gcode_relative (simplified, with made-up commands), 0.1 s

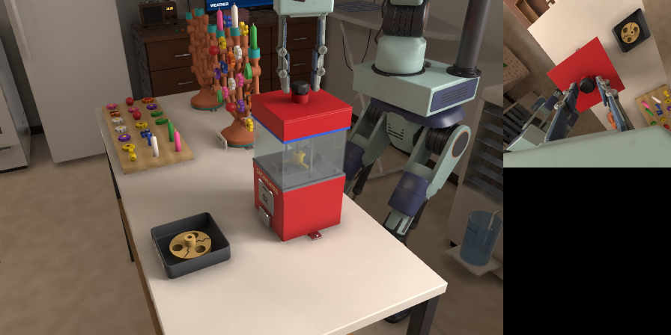R 543 179 319, 0 1 -100, 88 -47 0, 43. Base. Camera 1033 771 578, -46 -73 -51, -84 55 -3

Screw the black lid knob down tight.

G91 G1 X0.0 Y0.0 Z0.0 A0.0 B0.0 C0.0 S50.2
